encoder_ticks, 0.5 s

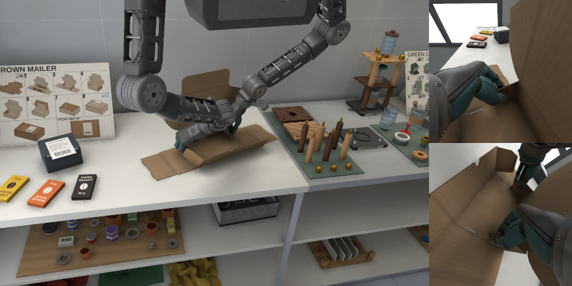R joints 27 40 -104 103 3 -34 3, 195 -77 34, 27 -17 -95, -7 98 -19, 0, tips 15 36 124, 20 49 123, 4 47 122, -12 46 120. L joints -21 16 -61 90 134 95 1, 162 135 45, 52 1 -85, 12 -99 6, 0, tips 16 -39 124, 23 -51 125, 4 -51 125, -12 -49 122. Torso joints 609. Base. Camera -872 456 762, 77 -33 -55, -37 -93 5
2360,2507,865,3221,2081,1662,2077,0,15,36,124,20,49,123,4,47,122,-12,46,120,1813,2233,1355,3070,3578,3133,2054,0,16,-39,124,23,-51,125,4,-51,125,-12,-49,122,609,0,0,2048

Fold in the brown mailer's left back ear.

2356,2501,864,3204,2080,1671,2077,0,19,67,110,19,39,118,5,44,120,-12,45,120,1812,2235,1355,3077,3580,3134,2050,0,16,-38,124,24,-52,125,4,-52,125,-12,-51,122,609,0,0,2048
